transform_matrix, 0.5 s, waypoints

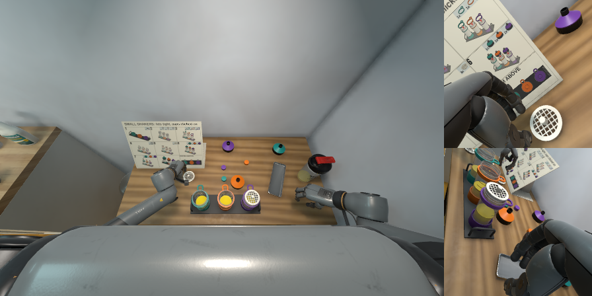R 262 -354 987, 1 0 -100, 63 78 1, 25, tips 17 26 123, 25 68 125, 6 67 124, -13 40 66. L 426 215 892, -1 1 -100, -100 5 1, 26, tips 17 -25 124, 25 -68 125, 6 -67 124, -13 -40 67. Base. Head 0 58. Camera 119 -1 1650, 53 0 -85, 0 -100 0
right matrix: -0.775 0.632 0.013 0.262 0.632 0.775 0.005 -0.354 -0.007 0.012 -1.000 0.987; gripper: 0.025; thumb: 0.017 0.026 0.123; index: 0.025 0.068 0.125; middle: 0.006 0.067 0.124; ring: -0.013 0.040 0.066
left matrix: -0.045 -0.999 -0.007 0.426 -0.999 0.045 0.006 0.215 -0.005 0.007 -1.000 0.892; gripper: 0.026; thumb: 0.017 -0.025 0.124; index: 0.025 -0.068 0.125; middle: 0.006 -0.067 0.124; ring: -0.013 -0.040 0.067
base: 0.000 0.000 0.000
head: 0.001 1.014

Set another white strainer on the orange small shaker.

right matrix: -0.769 0.639 0.004 0.262 0.639 0.769 -0.003 -0.363 -0.006 0.000 -1.000 0.983; thumb: 0.017 0.025 0.123; ring: -0.013 0.041 0.066
left matrix: -0.009 -1.000 -0.008 0.440 -1.000 0.009 0.006 0.198 -0.005 0.008 -1.000 0.863; gripper: 0.016; thumb: 0.017 -0.030 0.123; index: 0.025 -0.065 0.124; middle: 0.006 -0.065 0.124; ring: -0.013 -0.040 0.065
